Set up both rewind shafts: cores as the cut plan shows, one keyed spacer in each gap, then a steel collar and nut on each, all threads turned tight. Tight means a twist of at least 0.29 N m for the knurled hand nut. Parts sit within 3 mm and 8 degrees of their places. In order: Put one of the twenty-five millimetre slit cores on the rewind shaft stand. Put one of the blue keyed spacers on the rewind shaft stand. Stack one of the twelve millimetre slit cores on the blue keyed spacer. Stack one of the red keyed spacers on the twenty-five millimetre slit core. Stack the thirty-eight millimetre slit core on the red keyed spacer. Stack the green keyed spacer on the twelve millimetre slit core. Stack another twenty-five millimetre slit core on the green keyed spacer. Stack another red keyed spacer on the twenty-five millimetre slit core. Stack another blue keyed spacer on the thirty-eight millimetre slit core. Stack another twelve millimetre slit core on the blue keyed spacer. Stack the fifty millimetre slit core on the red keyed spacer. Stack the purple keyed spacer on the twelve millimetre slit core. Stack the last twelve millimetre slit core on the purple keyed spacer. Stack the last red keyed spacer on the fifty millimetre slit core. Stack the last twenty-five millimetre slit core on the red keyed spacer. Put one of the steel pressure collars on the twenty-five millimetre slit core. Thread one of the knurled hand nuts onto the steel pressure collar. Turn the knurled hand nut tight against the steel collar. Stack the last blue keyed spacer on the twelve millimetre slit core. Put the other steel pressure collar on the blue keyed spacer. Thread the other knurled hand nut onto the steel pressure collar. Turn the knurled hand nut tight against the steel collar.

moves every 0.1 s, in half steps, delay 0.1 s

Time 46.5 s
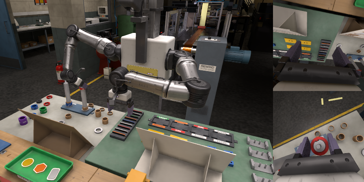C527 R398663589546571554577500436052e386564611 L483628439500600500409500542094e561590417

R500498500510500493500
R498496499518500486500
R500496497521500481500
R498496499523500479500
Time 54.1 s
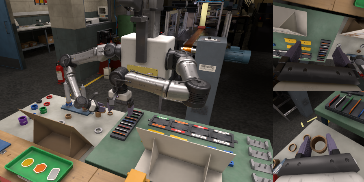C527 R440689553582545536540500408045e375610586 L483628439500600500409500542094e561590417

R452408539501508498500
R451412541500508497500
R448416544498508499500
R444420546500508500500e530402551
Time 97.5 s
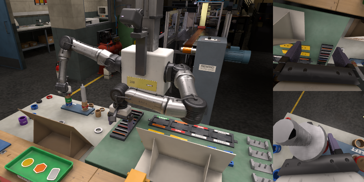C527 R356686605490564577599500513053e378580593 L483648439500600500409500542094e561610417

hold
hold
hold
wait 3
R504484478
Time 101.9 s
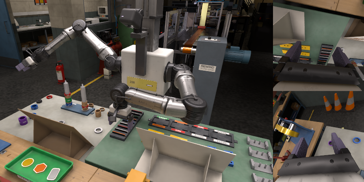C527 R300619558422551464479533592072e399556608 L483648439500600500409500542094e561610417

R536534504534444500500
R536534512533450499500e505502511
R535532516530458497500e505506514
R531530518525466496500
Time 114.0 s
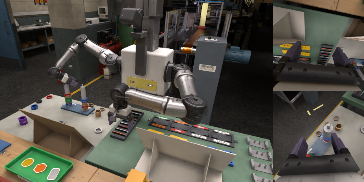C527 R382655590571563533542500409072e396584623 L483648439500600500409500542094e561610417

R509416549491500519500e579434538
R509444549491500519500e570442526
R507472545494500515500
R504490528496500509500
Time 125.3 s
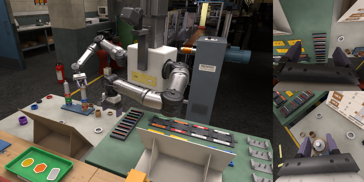C527 R398663583543556429415500448046e422593668 L469648468500600500421500561094e540610430

R499498502475500484500
R499498502478500486500
R500500500495500496500
R501504498512500507490
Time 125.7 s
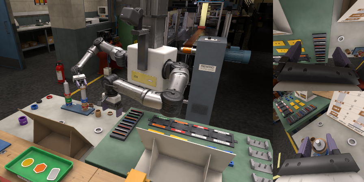C527 R397662583548537421415500448046e421597668 L468648468500600500421500561094e540610430

R501520498514500508500
R500536500
R500550500
R500556500
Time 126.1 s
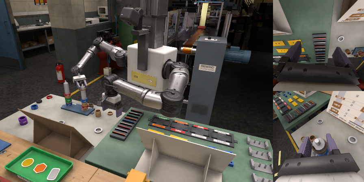C527 R397666583547544423415500448045e420597667 L468648468500600500421500561094e540610430

R500560500
R500560500
R500554500
R500546500
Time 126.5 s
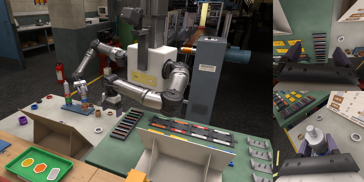C527 R397677583547543423415500448045e415601663 L468648468500600500421500561094e540610430

R500532500
R500520500502500501519
hold
R500502500500500500500
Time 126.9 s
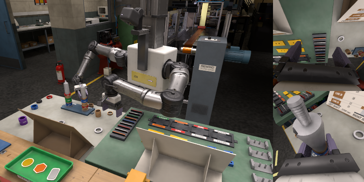C527 R397684583547544423415500448045e411603660 L468648468500600500421500561094e540610430

hold
hold
hold
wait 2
R486488522e513496512
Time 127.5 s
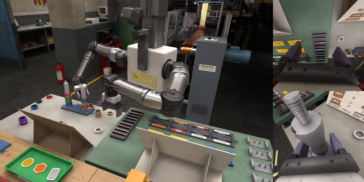C527 R397685583547544423415500448064e411603660 L468648468500600500421500561094e540610430

R473472544e527494524
R460454565e534482528
R461442568e536480529
R468424554e540476529
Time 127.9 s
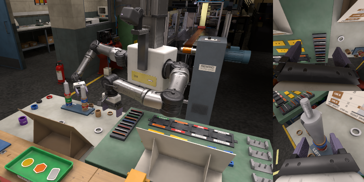C527 R393680590547544423415500448064e415602663 L469648468500600500421500561094e540610430

R481404533
R490398517
R495392506
R499396502
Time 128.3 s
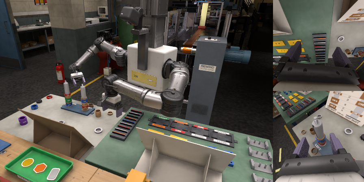C527 R388662599547544423415500448064e424596670 L469648468500600500421500561094e540609430

R501402498
R501418498
R501438498
R501466498
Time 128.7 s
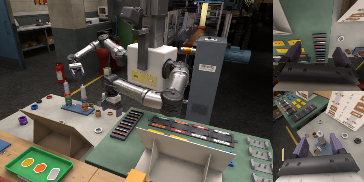C527 R388642599547544424415500448064e431590673 L468648468500600500421500561094e540609430

R500488497
hold
hold
B500500499
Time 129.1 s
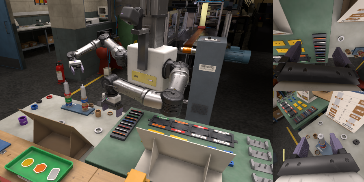C527 R388638599547544423415500448064e432589673 L469648468500600500421500561094e540609430

B500500490
B500500473
B500500454
B500500441
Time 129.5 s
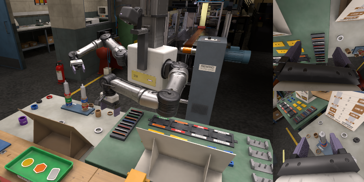C527 R389638605543544421412500452064e435589676 L464648471500600500424500565094e536609430

B500500437
B500500440
B500500451
B500500468
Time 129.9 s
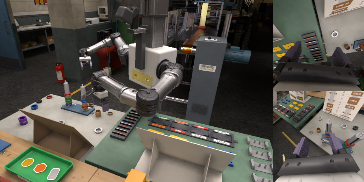C527 R399638629529544415405500468064e456589690 L449648484500600500436500577094e514609430

hold
hold
hold
hold
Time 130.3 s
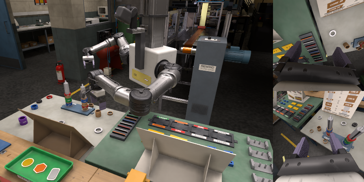C527 R401638633526544414404500471064e463589694 L446648487500600500439500579094e506609431

hold
hold
hold
R510510473500500500496
R521522444500498500500
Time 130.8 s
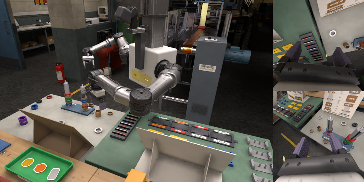C527 R401638633526544414404500471064e463589694 L446648487500600500439500579094e506609431

R532536419
R535548412500498500500
R533558410
R532566415500498500500
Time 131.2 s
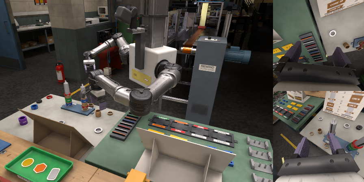C527 R407644619527544414405500470060e460591693 L446648487500600500439500579094e506609431

R530572418
R531576421
R529578422500498500500
R529578422
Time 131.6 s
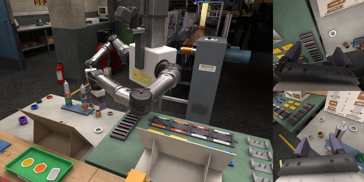C527 R413659602528544415405500469060e449595690 L446648487500600500439500579094e506609431

R528578424
R529580427
R527582428502498501500
R525584432
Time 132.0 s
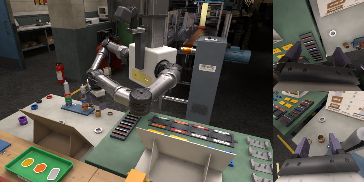C527 R419675586529543415405500468060e434604683 L446648487500600500439500579094e506609431

R523588438
R520590448500500500500
R514578463
R509560477
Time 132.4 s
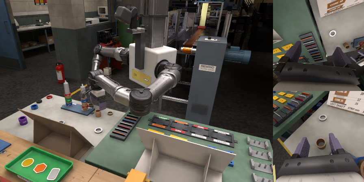C527 R424693573530544415406500467060e418615670 L446648487500600500439500579094e506609431

R503532490
hold
R500500500
hold
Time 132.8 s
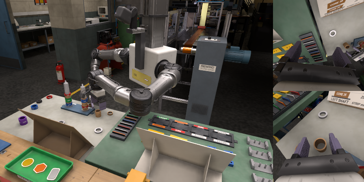C527 R426701570530544415406500467060e414621665 L446648487500600500439500579094e506609431

hold
R501514496
R502530494
R504538491
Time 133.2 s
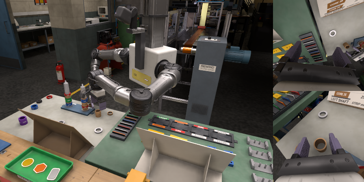C527 R426702570530544415406500467060e414621664 L446648487500600500439500579094e506609431

R504536491
R503530492
R504522495
R502512497
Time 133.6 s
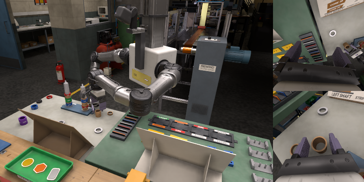C527 R427709568530544415406500467060e413627661 L446648487500600500439500579094e506609431

hold
hold
R499500502500500500474
hold
R500500500
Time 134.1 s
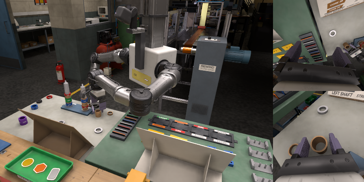C527 R427711568530544415406500467060e413628660 L446648487500600500439500579094e506609431

hold
hold
hold
R500494500
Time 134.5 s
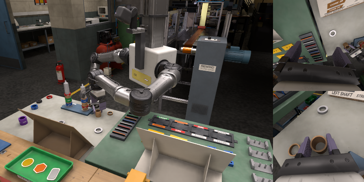C527 R427711568530544415406500467045e413628660 L446648487500600500439500579094e506609431

R500468500
R499436502
R497412518
R495400534
